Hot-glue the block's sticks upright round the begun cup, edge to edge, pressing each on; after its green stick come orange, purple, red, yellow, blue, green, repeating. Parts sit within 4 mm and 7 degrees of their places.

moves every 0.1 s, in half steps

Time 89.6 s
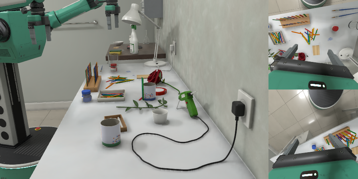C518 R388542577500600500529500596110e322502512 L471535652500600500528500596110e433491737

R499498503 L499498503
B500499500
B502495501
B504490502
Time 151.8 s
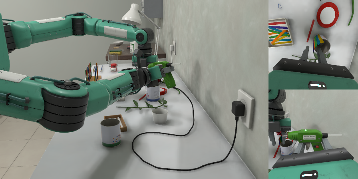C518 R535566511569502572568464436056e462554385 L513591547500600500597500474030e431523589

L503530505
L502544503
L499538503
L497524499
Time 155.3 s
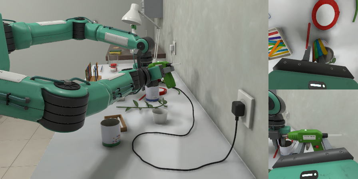C518 R535566511569502572568464436056e462554385 L514601550500600500591500459020e431526589

L499454498
L497430499
L496408500500496500500
L493398500502492499500
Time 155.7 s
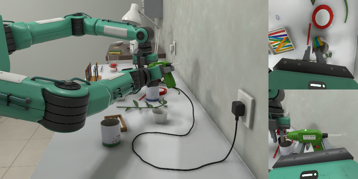C518 R535566511569502572568464436056e462554385 L514587551501600500592499460020e429522590

L471414510503488501500
L438450529501486502500e453484534
L415480544500486500497e427496549
L405494548502486499500e418506550
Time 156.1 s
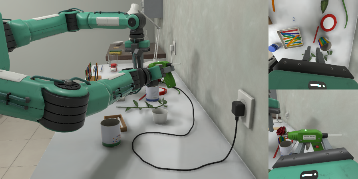C518 R535566511569502572568464436056e462554385 L503575556501600501595499469020e419518598

L405500548503488501500e413512545
L407498547501488502500
L406498545501488502500
L405496548500486500500
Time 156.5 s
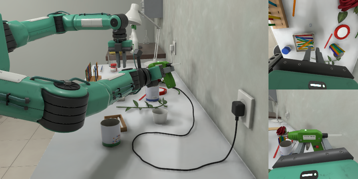C518 R535566510569502572568464436056e462554385 L483575567501600502598500478017e398521608

L403498549500486500500
L405500548501488502500
L406498545501488502500
L406498545503488501500
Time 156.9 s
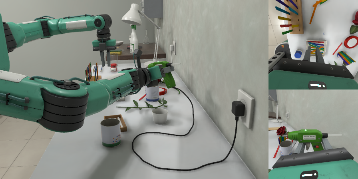C518 R535566511569502572568464436055e462554385 L462575578501600502599499488017e376528613

L405498548503488501500
L405498548500486500500
L410502545501486502500e404532490
L419510540501488502500e416532486
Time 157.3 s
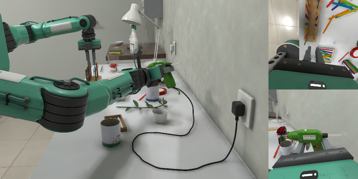C518 R535566511569502572568464436055e462554385 L442576589501600503600499498017e353534612

L443518528501490502500e442522487
L470524513501494502500
L494520501502496499500
hold
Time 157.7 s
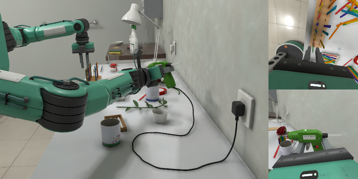C518 R535566510570502572568464436055e461554385 L435581593500600504600499503017e344537610

L497500499500500500500
hold
hold
hold
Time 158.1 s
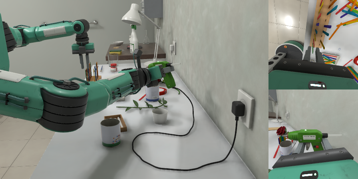C518 R535566511569502572568464436055e461554385 L435581594500600504600500504017e344537610

L498512497
L498528497
L498534497
L498532497
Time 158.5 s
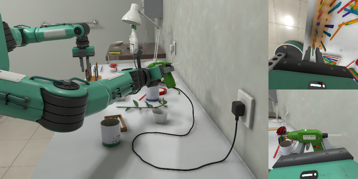C518 R535566511569502572568464436055e461554385 L435586593500600504600500504017e343537610

L499520498
L499504498500500500500
hold
L499496498500500500483
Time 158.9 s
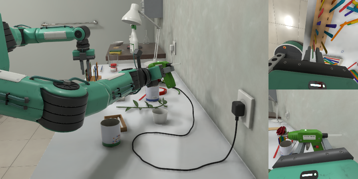C518 R535566511569502572568464436055e461554385 L435589593500600503600500504017e343537610

hold
hold
hold
hold
L497492499497500499500
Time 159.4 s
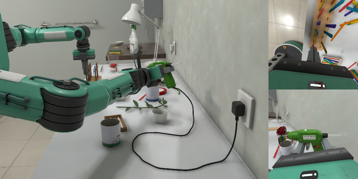C518 R535566510569502572568464436055e461554385 L435589593500600503600500503001e344536610

L497484502496500500500
L497464499e505506501
L498442497e513506502
L499416498e516500504
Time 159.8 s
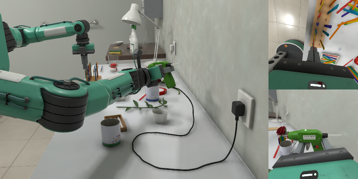C518 R535566511569502572568464436055e461554385 L435579594500600501600500503001e344538610

L499400498500504500500e522496506
L498394497500510500500e527496507
L502394492500514500500e536482510
L523414473500516500500e560468512
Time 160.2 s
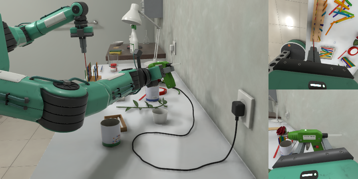C518 R535566511569502572568464436055e461554385 L436557592501600501600500496001e349536611

L549440449500518500500
L568468433500518500500
L575486427500518500500
L576492424498516501500
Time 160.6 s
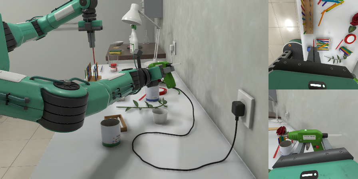C518 R535566510570502572568464436055e461554385 L451551578500600501598500482001e368528613

L576494424500516500500
L576494424500516500500
L576492424500516500500e596464482
L576492424499516498500e594464476
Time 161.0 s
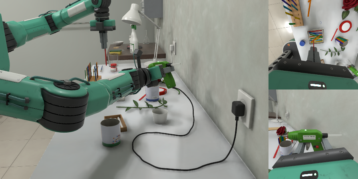C518 R535566511570502572568464436055e462554385 L466551564499600501596501472001e390521610

L575490427499514498500
L574494425500516500500
L576492424499516498500
L576492424499516498500
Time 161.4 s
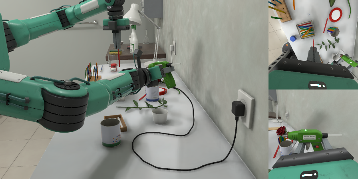C518 R535566510570502572568464436055e462554385 L485549545500600500591501459001e411515602

L576492424499516498500
L574492425499516498500e586480441
L572494429500514500500e580480438
L564494438502512499500
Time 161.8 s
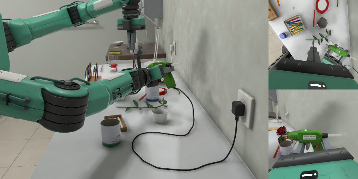C518 R535566510570502572568464436055e462554385 L501548529499600500586501449001e429511589

L554494450501512497500
L540496465499508498500
L526496478499506498500
L512496489
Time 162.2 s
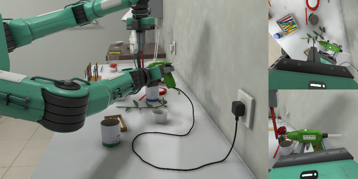C518 R535566511570502572568464436055e462554385 L510548523500600500583500444001e438510580

hold
hold
hold
hold
L506502494
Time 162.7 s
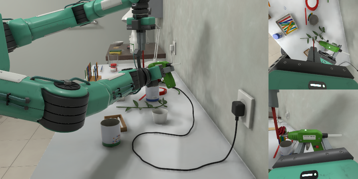C518 R535566511569502572568464436055e462554385 L510548522500600500583500444001e438510580

L511508491
L508510491
L503508494
L500504496
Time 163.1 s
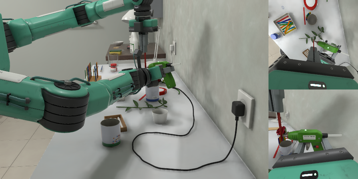C518 R535566510570502572568464436055e462554385 L512550521500600500583500444001e440511579

hold
hold
R497496499500500500491
hold
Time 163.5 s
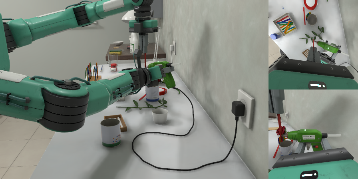C518 R535566510570502572567464436053e462554385 L512551521500600500583500444001e440511579

hold
hold
R496498498500500500503 L499502498
L499512498
L497522499
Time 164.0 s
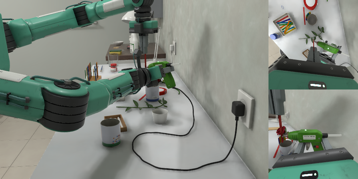C518 R535566510570503572568464436056e462554385 L512552521500600500583500444001e440511579

L497528499
L499528498e501510502
R499496498 L498522497e503506498
L498514497e502506499
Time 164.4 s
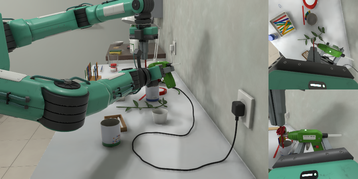C518 R535566510570503572568464436056e462554385 L512558521500600500583500444001e440513580

L496506498
hold
hold
R496496498500500500490
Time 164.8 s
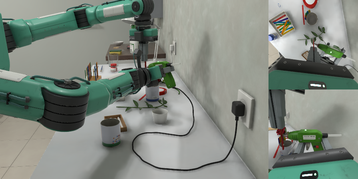C518 R535566511570503572568464436056e462554385 L512559521500600500583500444001e440514580

hold
hold
hold
R497498499502498499503 L499500498
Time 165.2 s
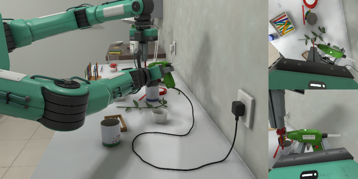C518 R535566510570503572568464436052e462553385 L512559521500600500583500444001e440514580

L499502498
L491504505500498500500
L479504519
L474502547500492500500
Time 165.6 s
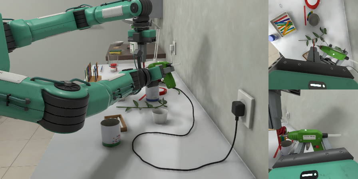C518 R535566511569502572568464436056e461554385 L509560525500600500584500445001e438514582

L479496579500482500500
L485508594500472500500e456506539
L487530590500468500500
R498496497 L493554564500468500500
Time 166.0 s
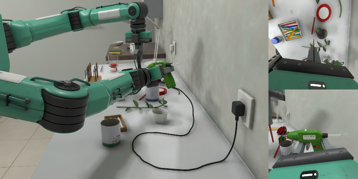C518 R535566511569502572568464436056e462554385 L507565544500600500593500464001e428517591

L498580529500470500500
L504586502500478500500
L511574496500490500500
L514556496500496500500
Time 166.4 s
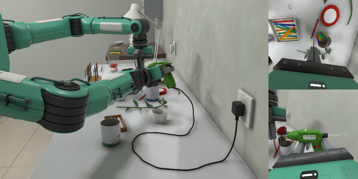C518 R535566510569502572568464436056e462554385 L508581546499600499597500477001e427524592

L513538495e515512489
L509522495e513504490
hold
L499500498
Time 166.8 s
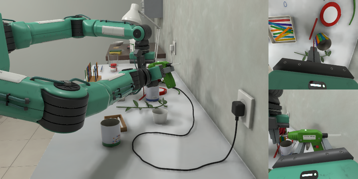C518 R535566511569502572568464436056e461554385 L511587545499600499597500477001e429525591

L499496498
hold
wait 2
L502496499502514499500
L506496499502526499500
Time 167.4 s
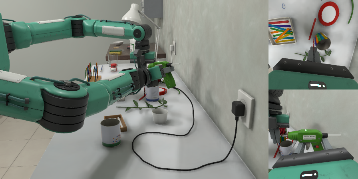C518 R535566511569502572568464436056e461554385 L511587546500600500596500471001e429525591

L506498499500520500500
L505500497
L502502499500506500500
L498504501500510500500
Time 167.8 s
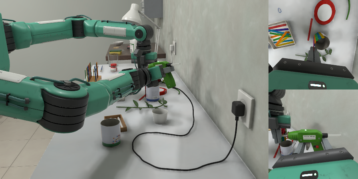C518 R535566510569502572568464436056e461554385 L512588546499600500593500462001e430526590

L498506504500508500500
L498506504
L499508503500496500500
L500508500500490500500
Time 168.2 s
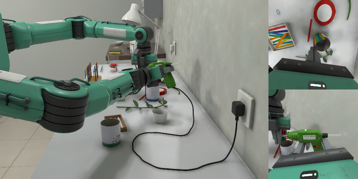C518 R535566511569502572568464436056e461554385 L513590547499600499593500462001e430527590

L501506497502484499500
L502502499502482499500
L502500499500482500500
L501500497500484500500
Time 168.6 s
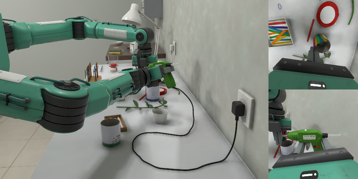C518 R535566511569502572568464436056e461554385 L513591547499600500597500475001e431527590

L499500498
L499498498500498500529
hold
hold
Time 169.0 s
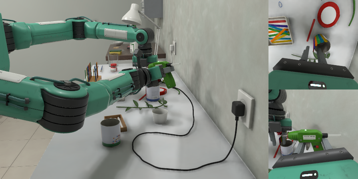C518 R535566510569502572568464436056e461554385 L514591546499600500597501477029e431527589

hold
L497498499
L500504504501498497500
L502514508501496497500e502502496
L502530508502496499500e507508496
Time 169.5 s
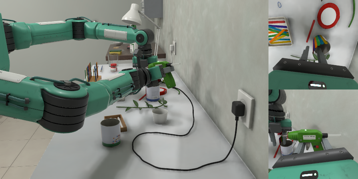C518 R535566510569502572568464436056e461554385 L514592547500600500598500478030e431528590

L502540503e509514492
L500538500
L498522501
L497510499
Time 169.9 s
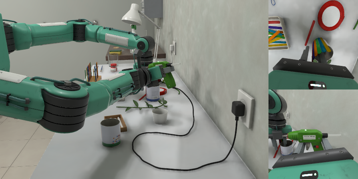C518 R535566511569502572568464436056e462554385 L514601548500600500598500479030e431530589

hold
hold
L499496498500500500477
hold
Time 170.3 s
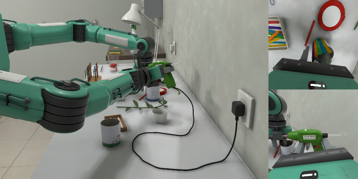C518 R535566510569502572568464436056e462554385 L515601548500600500598500479024e431530589

hold
hold
hold
L497496502500508500500
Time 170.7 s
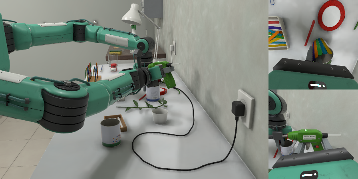C518 R535566511569502572568464436056e462554385 L515601548500600500598500479006e432530589

L498496504500516500500
L498498504500518500500
L498498504500518500500
L498498504500518500500
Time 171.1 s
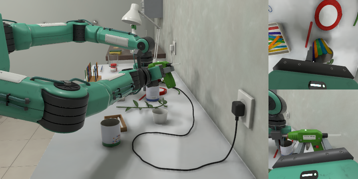C518 R535566511569502572568464436056e462554385 L514601550500600500595500469006e431531589

L498496504500518500500
hold
L497498499502504499500
L498498497
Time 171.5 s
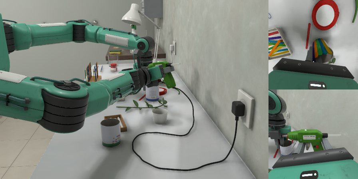C518 R535566511569502572568464436056e462554385 L514601550500600500591500459006e431531590

L498498497500500500500
hold
L497496499500500500514
hold
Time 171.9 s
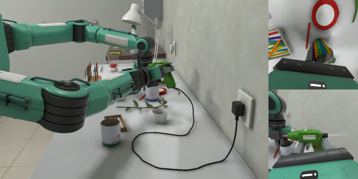C518 R535566511569502572568464436056e462554385 L514601550500600500591500459006e431531590

hold
hold
L499496498
L499484498
L498468497
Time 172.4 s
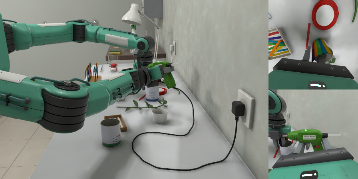C518 R535566511569502572568464436056e462554385 L514600550500600500591500459020e431530590

L496440498
Re500500504 L497414499500498500500e500466500
L494400501500494500500e498462501
L483402507502488499500e486464508
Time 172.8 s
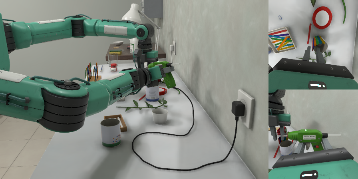C518 R535566510569502572568464436056e461554385 L514584551500600500592500461020e429524591

L450436526502484499500
L422470545503484501497
L408488553503486501500
L405496555503486501500
